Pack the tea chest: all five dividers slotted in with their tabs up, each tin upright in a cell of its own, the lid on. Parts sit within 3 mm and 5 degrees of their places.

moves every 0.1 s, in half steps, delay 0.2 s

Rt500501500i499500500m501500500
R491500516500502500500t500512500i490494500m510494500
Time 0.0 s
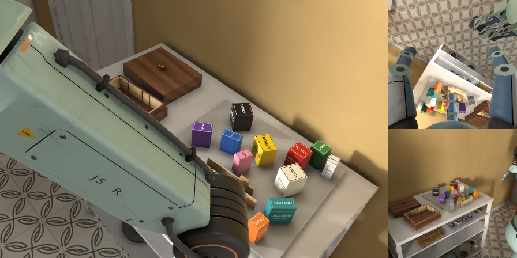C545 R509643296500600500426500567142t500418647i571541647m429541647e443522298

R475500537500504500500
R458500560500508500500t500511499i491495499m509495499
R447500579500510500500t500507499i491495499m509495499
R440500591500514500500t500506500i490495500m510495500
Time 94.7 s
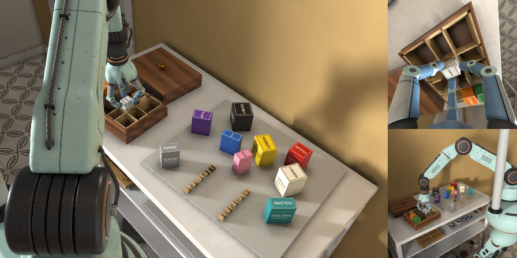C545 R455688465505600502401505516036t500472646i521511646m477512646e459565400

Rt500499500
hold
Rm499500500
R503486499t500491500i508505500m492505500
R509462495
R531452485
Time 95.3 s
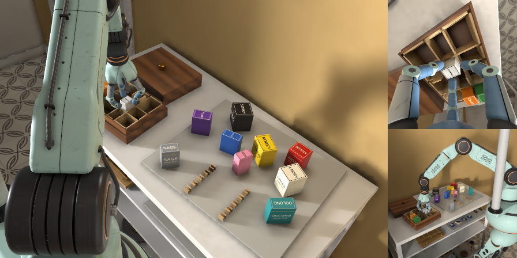C545 R455688465505600502401505516040t500472646i524513646m476514646e459565400

R561460470
R589476457
R603490450499502502500
R606498449
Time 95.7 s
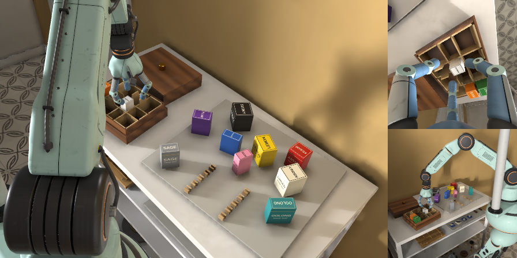C545 R462679461505600502401505516057t500463646i532518646m468519646e463557395

R606500449497500501500
R607500447497500501500
R609500448499502502500
R609502448
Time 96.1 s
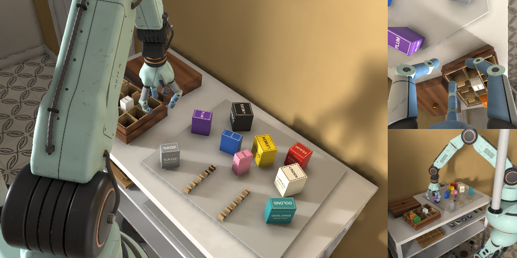C545 R486678450503600502401503516058t500463646i532518646m468519646e476551389

R609500448497502501500
R609500448
R609500448
R606500449500502500500
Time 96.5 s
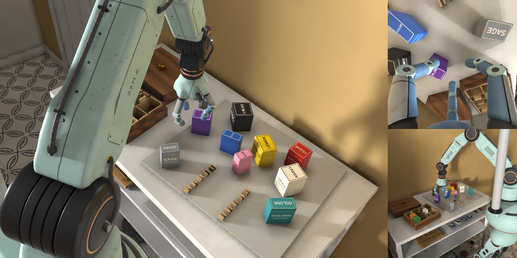C545 R509678439502600501402501517058t500463646i532518646m468519646e489549384

R606500449499502502500
R598500452
R586502460
R567510468498502499500
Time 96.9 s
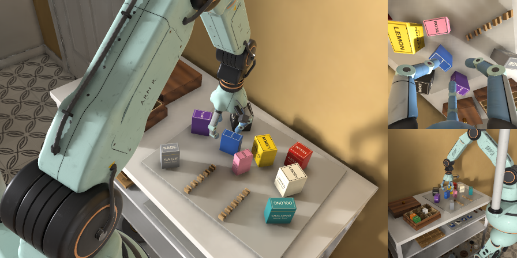C545 R533678427500600501402500518058t500463646i532518646m468519646e502549377

R546520477
R525518487
R511508496
hold
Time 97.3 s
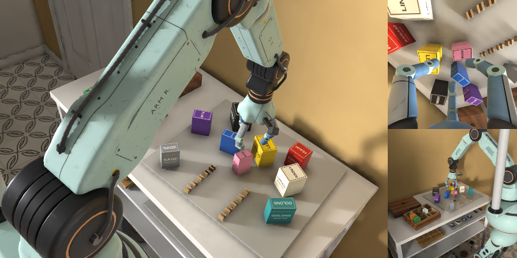C545 R548680420499600500402499519058t500463646i532518646m468519646e510553374

hold
hold
B500503500
B500508500
B499514500
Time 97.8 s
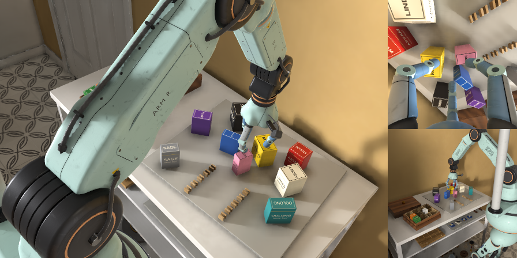C545 R550681419500600500402500519058t500463646i532518646m468519646e511553374

B499520500
B499525500
B499529500
B498532500
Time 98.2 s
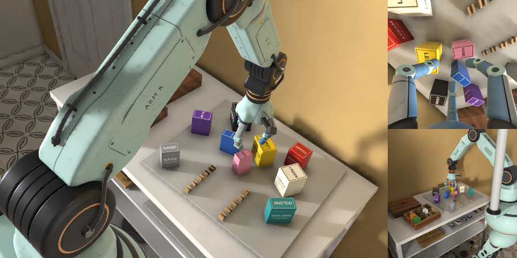C545 R546681423500600500402500519058t500463646i532518646m468519646e507553378

B498534500
R498500499 B499535500
B499535500
B499535500
